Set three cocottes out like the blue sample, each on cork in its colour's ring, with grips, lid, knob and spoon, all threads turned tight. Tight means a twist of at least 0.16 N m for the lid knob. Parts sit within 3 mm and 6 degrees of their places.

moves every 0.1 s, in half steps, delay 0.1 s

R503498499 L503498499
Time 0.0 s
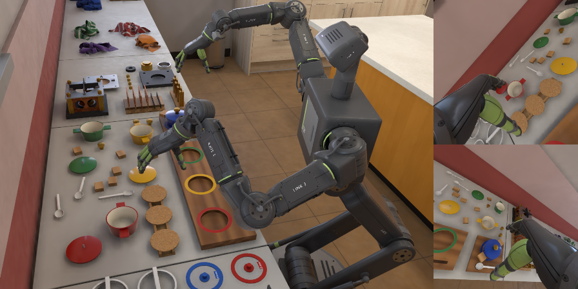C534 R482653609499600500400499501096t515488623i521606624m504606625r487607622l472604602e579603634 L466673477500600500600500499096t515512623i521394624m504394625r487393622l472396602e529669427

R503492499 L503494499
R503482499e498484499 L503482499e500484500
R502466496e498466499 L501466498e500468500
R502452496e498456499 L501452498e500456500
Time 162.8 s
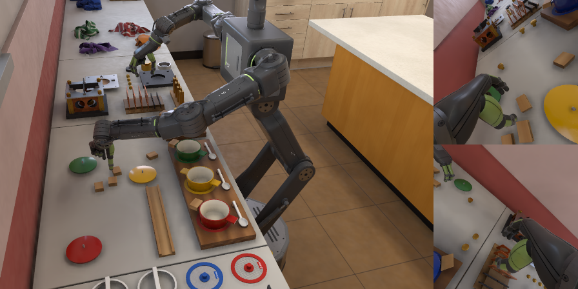C534 R427675649500600500405500469052t515513624i524580625m507580625r490540566l478539559e490624722 L406718540500600500544500410057t515489624i524417626m507417625r490460566l479461559e486651507

L503498499
hold
L504500500
L514508504502502501500
L525518507
L530530507500502500500e513512486
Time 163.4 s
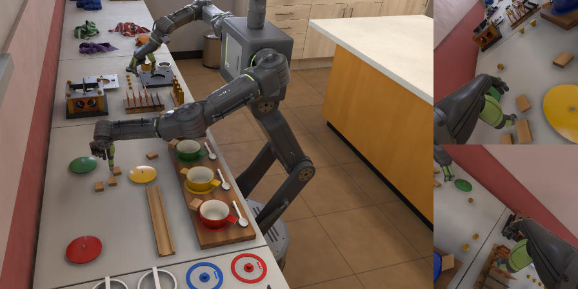C534 R427675648500600500405500469052t515513624i524580625m507580625r490540566l478539559e490624722 L407719541500600500543500410057t515489624i524417626m507417625r490460566l479461559e486652507

L530538507500504500500
L520534504
L508526501
L502514501
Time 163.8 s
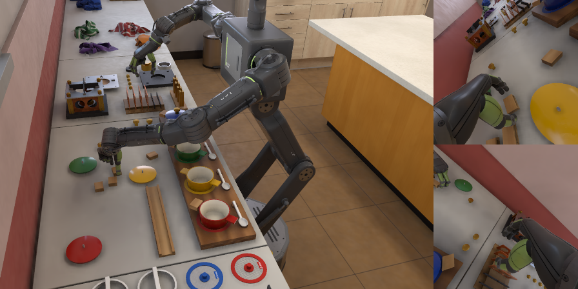C534 R427675648500600500405500469052t515513624i524580625m507580625r490540566l478539559e490624722 L412727542500600500542500409057t515489624i524417626m507417625r490460566l479461559e489655505

hold
hold
hold
Lt500489500i500511500m500511500
Lt500487500i500512500m500512500
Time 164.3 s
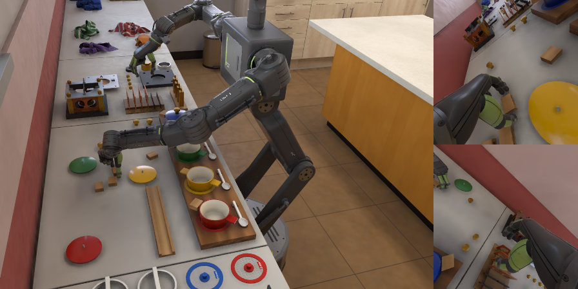C534 R427675648500600500405500469052t515513624i524580625m507580625r490540566l478539559e490624722 L412729543500600500542500409056t515489624i524418626m507418625r490460566l479461559e489656506

Lt500488500i500512500m500512500
Lt500497500m500505500
Li499502499m500501499
Lt501491498i499504498m500503498r500499498l500500498
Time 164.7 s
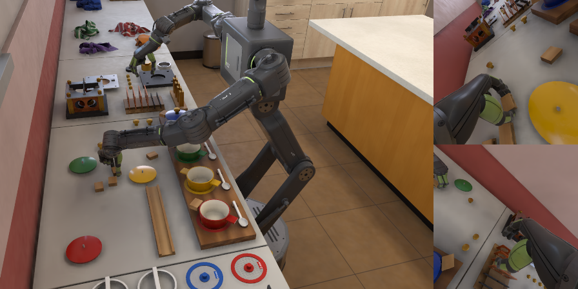C534 R427675648500600500405500469052t515513624i524580625m507580625r490540566l478539559e490624722 L412729543500600500542500409036t515480625i524429626m507429626r490460566l479461559e489656506

Lt501484496i499506498m499505498r500500497l501500497
Lm499506498r500500497
Lt501484497i499509499m500508498r500500497l501499497
Lt501485497r500500497
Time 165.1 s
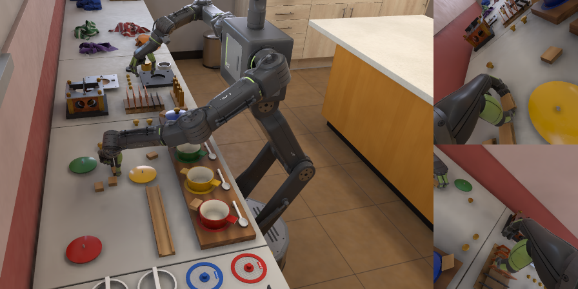C534 R427675648500600500405500469052t515513624i524580625m507580625r490540566l478539559e490624722 L412729542500600500542500409034t515478624i524429625m506429625r490460563l479461557e489656506

L504490500500498500500r500500497l500500498
L508474501500496500500r500500497l500500498
L516464503500488500500
L531462509499470502500m499507498r500499498l500499498
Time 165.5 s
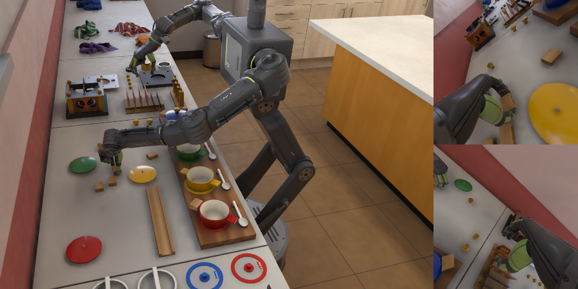C534 R427675648500600500405500469052t515513624i524580625m507580625r490540566l478539559e490624722 L413725543500600500544500410034t515479624i524429626m507429625r490460559l479460554e491654501

L546466516500460500500e534456432
L551468518500458500500e527448444
L552472521501458498500r500499498l500499499e522458460
L551474523503456499500e528480466
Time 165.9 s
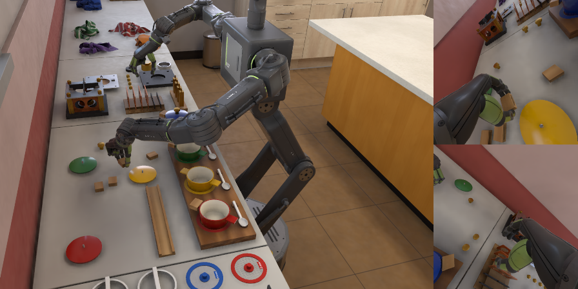C534 R427675648500600500405500469052t515513624i524580625m507580625r490540566l478539559e490624722 L422719546499600499568499426034t515478624i524429626m506429625r490459558l478459552e498644488

L551474523503456499500e531508474
L552474521500454500500r499498499e535530480
L555472520500450500500
L558468521500446500500
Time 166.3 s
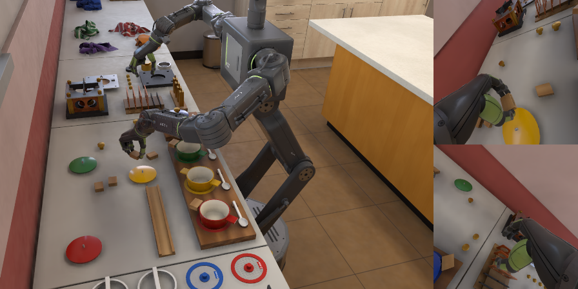C534 R427675648500600500405500469052t515513624i524580625m507580625r490540566l478539559e490624722 L433713551500600500588500453034t515478624i524429626m506429625r490457556l478458551e505648483

L559468524500444500500
L559470524500444500500
L557470523500446500500
L554474522500450500500e475520531
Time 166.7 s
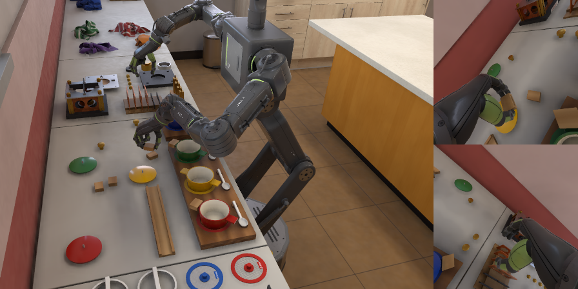C534 R427675648500600500405500469052t515513624i524580625m507580625r490540566l478539559e490624722 L444708555500600500599500487034t515478624i524429626m506429625r490457556l478458551e506653484

L543478517500460500500
L530486511498474499500
L515494505499488497500
L506498501
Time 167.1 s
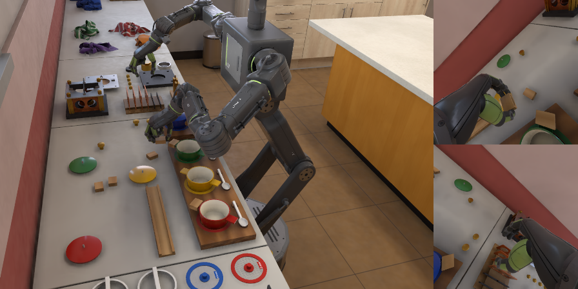C534 R427675649500600500405500469052t515513624i524580625m507580625r490540566l478539559e490624722 L454703560499600500598501518034t515478624i524429626m506429625r490457556l478458551e502657490

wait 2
R503498499
hold
L502500501
hold
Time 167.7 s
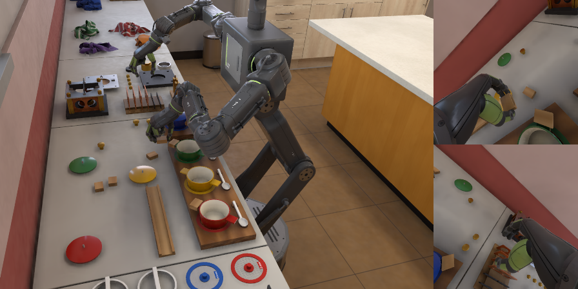C534 R427675648500600500405500469052t515513624i524580625m507580625r490540566l478539559e490624722 L454703560500600500598500519034t515478624i524429626m506429625r490457556l478458551e502657490

hold
hold
B500500504
B500500512
B500500523
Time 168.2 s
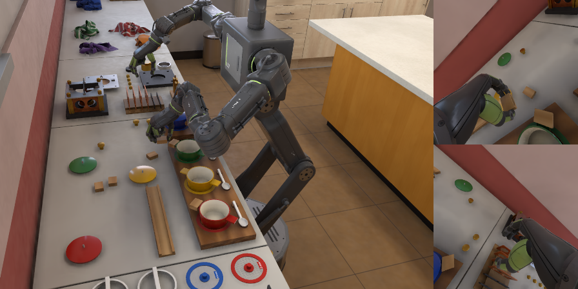C534 R426675647500600500406500467052t515513624i524580625m507580625r490540566l478539559e488624721 L455703559500600500598500520034t515478624i524429626m506429625r490457556l478458551e503657490

B500499533
B500499543
B500499552
B500500560
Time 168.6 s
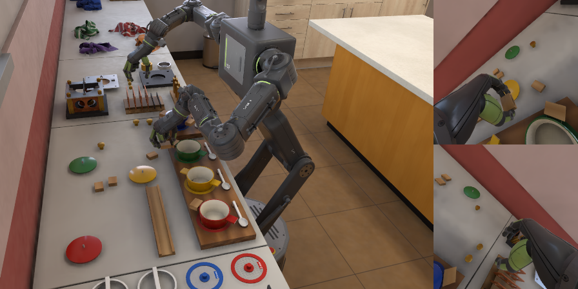C534 R421675634500600500409500458052t515513624i524580625m507580625r490540566l478539559e478624716 L459703550500600500595500530034t515478624i524429626m506429625r490457556l478458551e513657487

B500500566
B500499572
B500499575
B500499578
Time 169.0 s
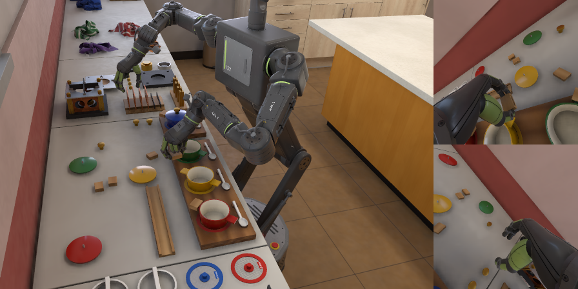C534 R417675608500600500420500440052t515513624i524580625m507580625r490540566l478539559e456624701 L471703533500600500587500549034t515478624i524429626m506429625r490457556l478458551e535657483

B501499578
B501499577
B500499575
B500499571
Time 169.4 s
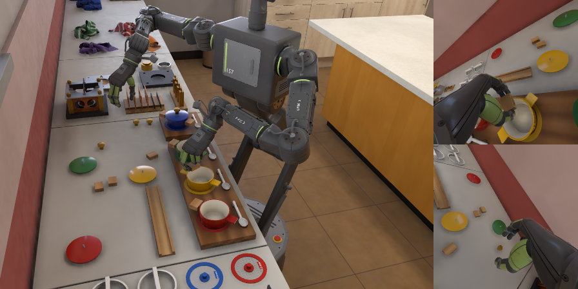C534 R418675575500600500439500421052t515513624i524580625m507580625r490540566l478539559e429624671 L490703517500600500571500570034t515478624i524429626m506429625r490457556l478458551e569657486

B500499566
B500500559
B500500551
B500500542
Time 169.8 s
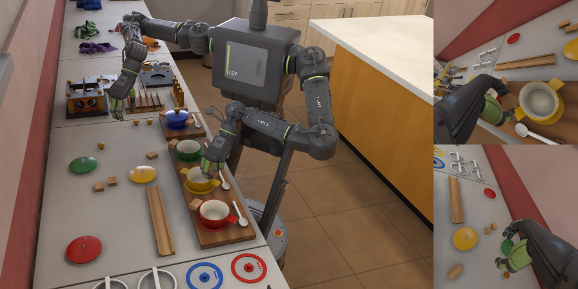C534 R425675552500600500454500411052t515513624i524580625m507580625r490540566l478539559e418624649 L506703509500600500557500582034t515478624i524429626m506429625r490457556l478458551e589657493

B500499532
B500499522
B500500511
L502498501
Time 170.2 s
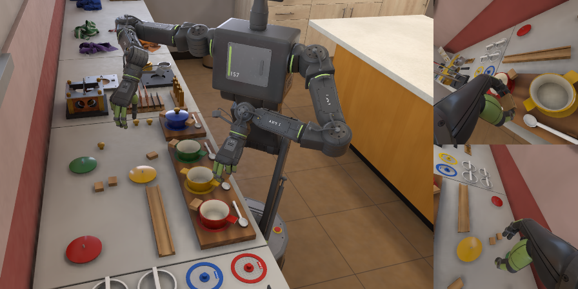C534 R428675544500600500461500408052t515513624i524580625m507580625r490540566l478539559e415624641 L513703506500600500551500586034t515478624i524429626m506429625r490457556l478458551e596657496

hold
hold
hold
L502500501
L505510502
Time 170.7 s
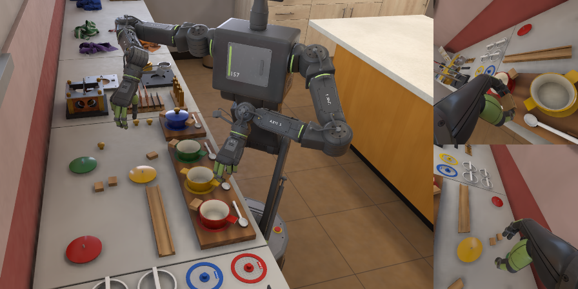C534 R428675544500600500461500408052t515513624i524580625m507580625r490540566l478539559e415624640 L513703506500600500551500586034t515478624i524429626m506429625r490457556l478458551e597657496

L507522503
L508534501500498500500
L507544503
L505544502
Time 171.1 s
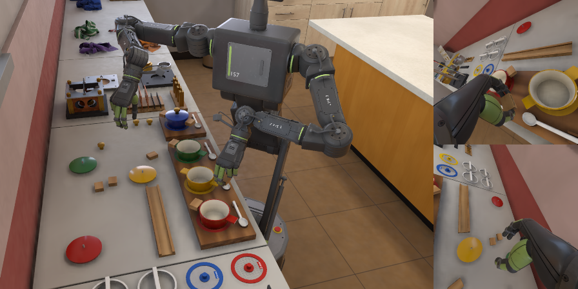C534 R428675544500600500461500408052t515513624i524580625m507580625r490540566l478539559e415624640 L514709506500600500550500587034t515478624i524429626m506429625r490457556l478458551e598661498

L504534502
L502518501
hold
hold
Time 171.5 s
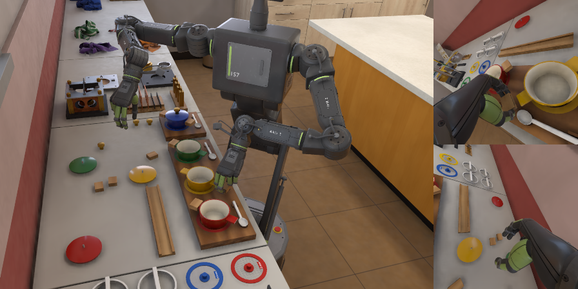C534 R428675544500600500461500408052t515513624i524580625m507580625r490540566l478539559e415624640 L514716506500600500550500587034t515478624i524429626m506429625r490457556l478458551e599663500

hold
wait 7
L502500510500498504500
L503504517501498507500t500485497i499509498
L501504513502498505500e499502502
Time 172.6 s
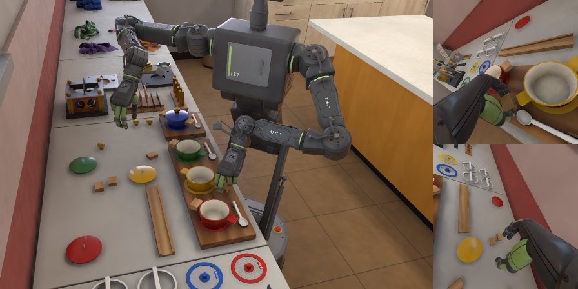C534 R428675544500600500461500408052t515513624i524580625m507580625r490540566l478539559e415624640 L514716508498600500550500587034t515478624i524429626m506429625r490457556l478458551e599664500

L499500508
L493496506
L493498506
L493498506
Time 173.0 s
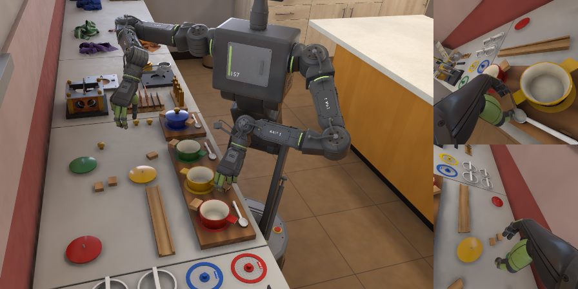C534 R428675544500600500461500408052t515513624i524580625m507580625r490540566l478539559e415624640 L513716509497600501549500587034t514479624i524430626m506429625r490457556l478458551e598664500

L496498505
L498498504
hold
hold
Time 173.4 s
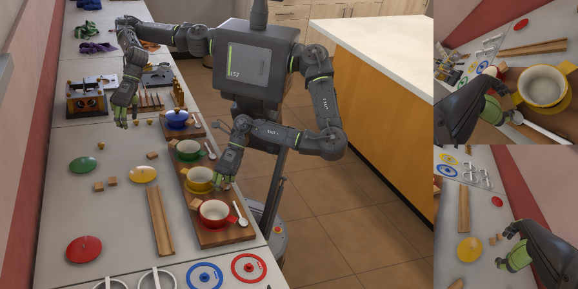C534 R428675544500600500461500408052t515513624i524580625m507580625r490540566l478539559e415624640 L511716510497600501549500587034t514479624i524430626m506429625r490457556l478458551e596665500

L496498505
L490498509
L487498510
L487498510t502484497
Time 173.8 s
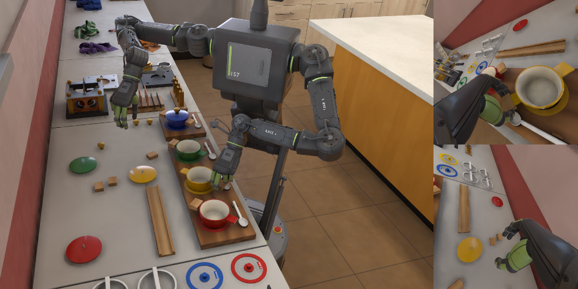C534 R428675544500600500461500408052t515513624i524580625m507580625r490540566l478539559e415624640 L510716511497600501549500587034t514479624i524430626m506429625r490457556l478458551e595665501

L490498509
L493498506
hold
hold
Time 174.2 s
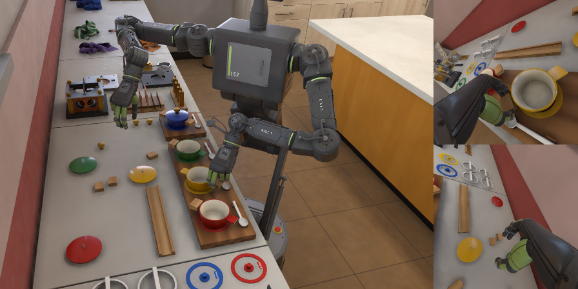C534 R428675544500600500461500408052t515513624i524580625m507580625r490540566l478539559e415624640 L507716513497600501549500587034t514479624i524430626m506429625r490457556l478458551e591667501

L502498501
hold
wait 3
R493510495500494500500t500497500i500503500m500502500 Lt501492499i500504499m500503499
R486526487500486500500 Lt501500500i500501500m500501500
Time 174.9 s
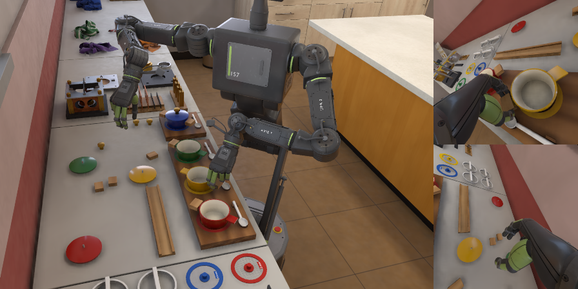C534 R428675544500600500461500408052t515513624i524580625m507580625r490540566l478539559e415624640 L507716513497600501549500587034t514479624i524430626m506429625r490457556l478458551e591667501

R476544476500476500500t500498500i500502500 Lt500502500i500498500m500498500
R467558466500468500500 Lt500504500i500496500m500496500
R459570460498462499500 Lt500508500i500490500m500491500r500501502l500501501
R455576458498458499500 L503496499t500506500r501504503l501502505
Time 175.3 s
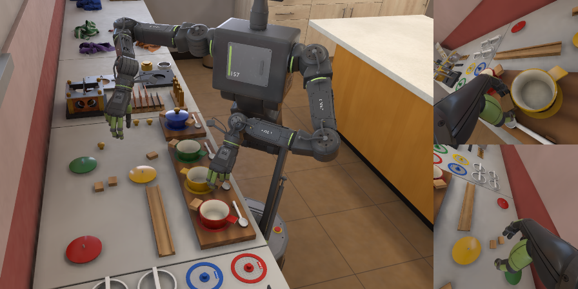C534 R422685539500600500477500403057t515511624i524583625m507582625r490540566l478539559e413627637 L507716513497600501549500587039t514482624i524427626m506427625r490457556l478458551e591667501

R455580458499458502500 L507482499t501503500i500495500r500501505l500501503
R459582460499460502500 L515464496r500501503l501502503
R465580465497466501500 L540454485r500499505l501502503e533470484
R471578472497472501500 L565452472501498498500e562460484
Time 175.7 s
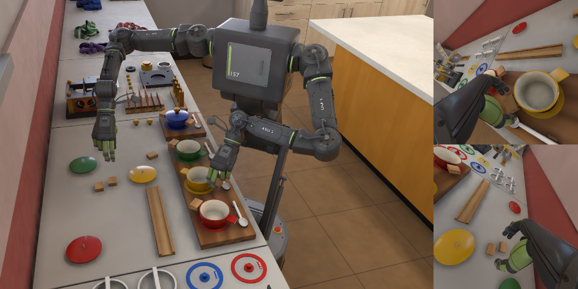C534 R411705528501600500511500401057t515511624i524583625m507582625r490540566l478539559e411637623 L509711512497600501549500587053t515487624i524419626m506420625r490459561l478461556e595663499

R481564483499480502500 L584452463501496498500r500499503e585454490
R492546492499490502500 L592452460r500500502l500500501e598450500
R500524500499496502500 L595452459498496499500e605448509
L593452458r500501501l500499501e605444520
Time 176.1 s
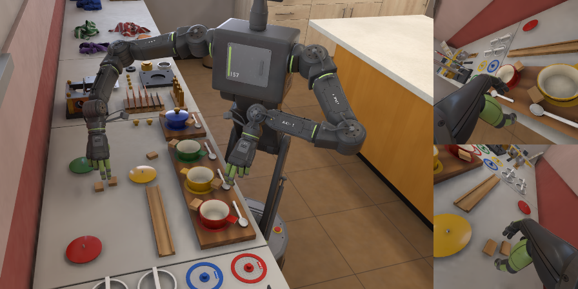C534 R408718525501600500523500403057t515511624i524583625m507582625r490540566l478539559e412643617 L527701503498600501547500588053t515487624i524419626m506420625r490459565l479462558e616652499

R501498503 L591454457501496498500r500501501e605440529
L593456458501496498500l500499501
L594454456501496498500
L593454458501496498500
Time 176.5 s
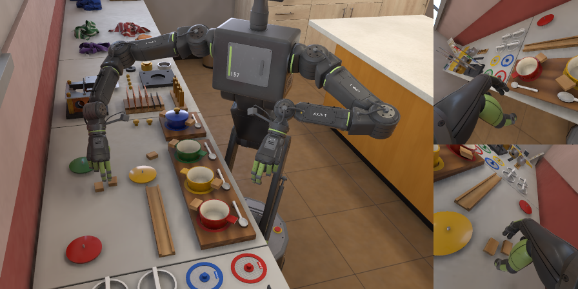C534 R407719525500600500523500403057t515511624i524583625m507582625r490540566l478539559e412643617 L545693495498600501545500589053t515487624i524419626m506420625r490460566l479461559e634643505

L593454458498496499500
L593456458498496499500
L591456457
L585458461501496498500
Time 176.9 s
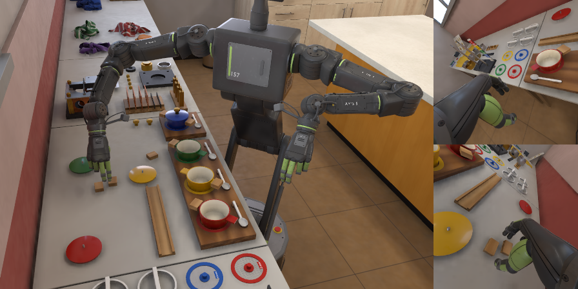C534 R408719525500600500523500403057t515511624i524583625m507582625r490540566l478539559e412643617 L565683485499600500542500591053t515487624i524419626m506420625r490460566l478461559e653631521

L568466469
L549474478
L526486490
hold
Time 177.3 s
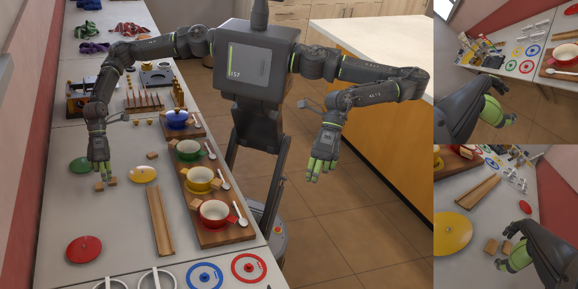C534 R408719525500600500523500403057t515511624i524583625m507582625r490540566l478539559e412643617 L580676478500600501541500591053t515487624i524419626m506420625r490460566l478461559e660625533

hold
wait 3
R499496502 L501500503
hold
hold
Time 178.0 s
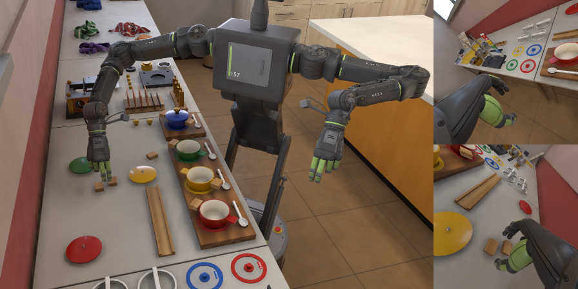C534 R407718525500600500523500403057t515511624i524583625m507582625r490540566l478539559e412643617 L581675478500600500541500591053t515487624i524419626m506420625r490460566l478461559e661624534

hold
R509510504
R517524505500502500500
R520534504
R516536503499502502500
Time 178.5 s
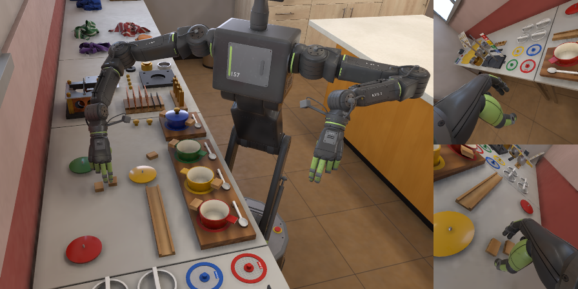C534 R409721525500600500523500403057t515511624i524583625m507582625r490540566l478539559e412644617 L581675478500600500541500591053t515487624i524419626m506420625r490460566l478461559e661624534

R509532504
R505522504
R501510503
hold
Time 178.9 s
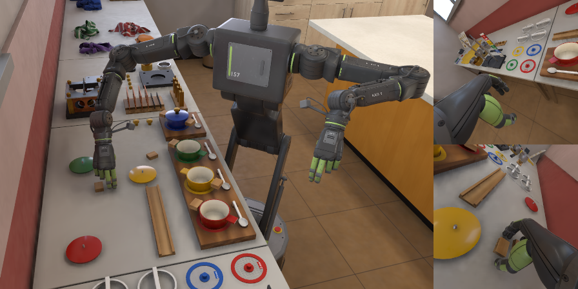C534 R411728526500600500522500402057t515511624i524583625m507582625r490540566l478539559e413647616 L581675478500600500541500591053t515487624i524419626m506420625r490460566l478461559e661624533

hold
Rt500507500i500494500m500494500
Rt500513500i500488500m500488500
Rt500512500i500488500m500488500
Rt500503500i500495500m500496500
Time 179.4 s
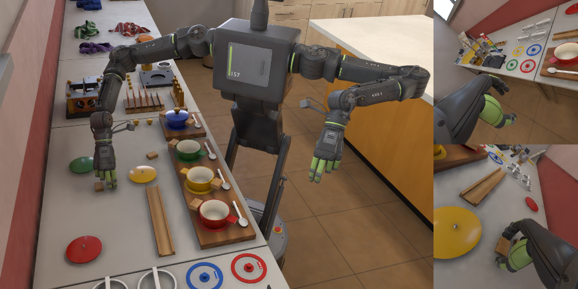C534 R411729526500600500522500402039t515520624i524575626m507574625r490540566l478539559e413647615 L581675478500600500541500591053t515487624i524419626m506420625r490460566l478461559e661624533

Rt500504499m500499499
Rt501511498i499497499m499496499r500500497l501500498
Rt501515497i499494499m499494498
Ri499493498r500500497l501501497
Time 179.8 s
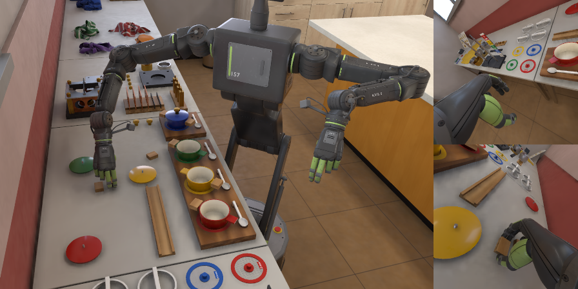C534 R411729526500600500522500402035t515522624i524573625m506572625r490540564l479540558e413647615 L581675478500600500541500591053t515487624i524419626m506420625r490460566l478461559e661624533

R500496500t501515497i499491498m500491498r500500497
R502482501l500500498
R507466503500504500500r500500497l500500498
R532456507500512500500l500500498
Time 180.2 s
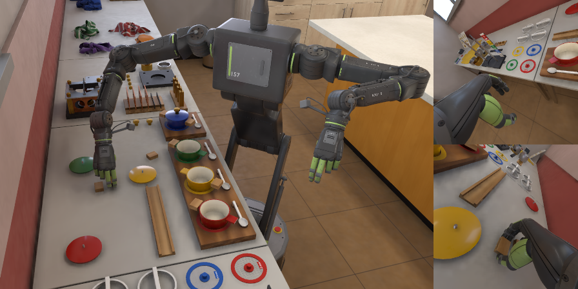C534 R411727525500600500522500402034t515522624i523572625m506571625r490540561l479540555e413647616 L581675478500600500541500591053t515487624i524419626m506420625r490460566l478461559e661624533

R559458511502522501500r500501497l500501498
R578468512502528501500
R586480514501530498500r500501498l500501498e504510519
R590488514501532498500e509530515
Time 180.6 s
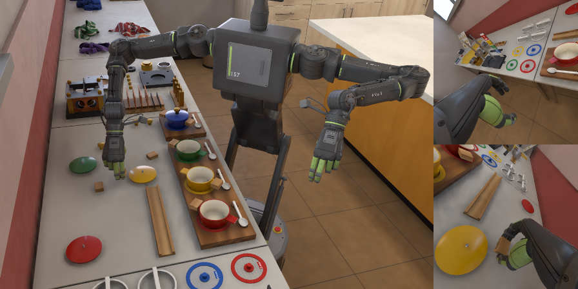C534 R425719528499600501505501400034t515522624i523572625m506571625r490541558l478541553e412643621 L581675478500600500541500591053t515487624i524419626m506420625r490460566l478461559e661624534

R598492515500536500500e511538500
R603490515499540502500t500515497r500501499l500500499e512544483
R601490514500540500500
R599490513498538499500
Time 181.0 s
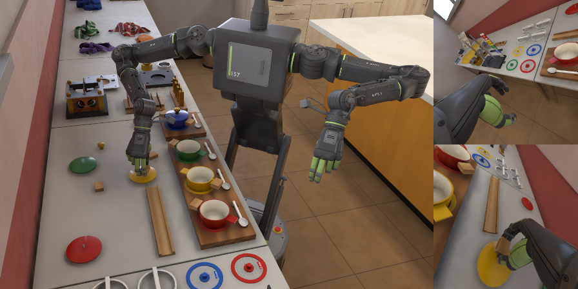C534 R446717531500600501478501402034t515522624i523571625m506571625r490542556l478542551e415653619 L581675478500600500541500591053t515487624i524419626m506420625r490460566l478461559e661624533

R595490513500536500500r499501499
R581492514500530500500
R562496512500522500500
R536498507502514501500
